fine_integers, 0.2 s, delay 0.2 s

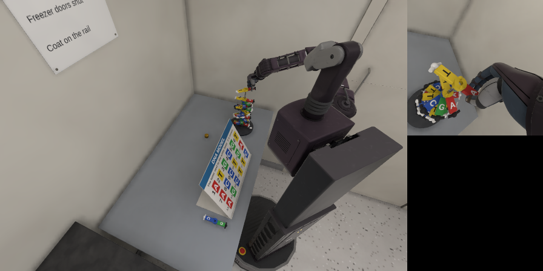R 537 -127 1085, -1 0 -100, 98 -18 -1, 14, tips 13 25 105, 19 50 106, 6 51 105, -8 36 47, -18 35 43. Base. Camera -227 460 1752, 61 -22 -76, -39 -92 -5
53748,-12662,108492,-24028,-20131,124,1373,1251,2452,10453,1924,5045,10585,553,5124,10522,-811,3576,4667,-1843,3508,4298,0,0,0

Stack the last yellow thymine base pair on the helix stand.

53825,-12855,108138,-24237,-19965,28,0,1438,4447,9749,1737,3729,10086,500,4313,10196,-823,3500,4728,-1816,3514,4311,-3,4,-3
